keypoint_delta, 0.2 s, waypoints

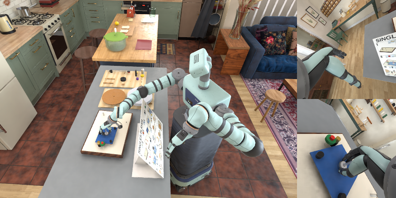R -281 1015 757, -3 100 3, -97 -2 -23, 23, tips 13 21 104, 20 57 105, 5 57 106. L 126 699 438, 0 100 0, 78 0 62, 81, tips 13 10 103, 18 -89 104, 3 -90 105. Base. Camera 1089, 1 68 74, 100 -1 0

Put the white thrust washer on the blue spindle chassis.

R500500500505501501494501498t500499500i500502500m500503500 L500500500499501500499500500
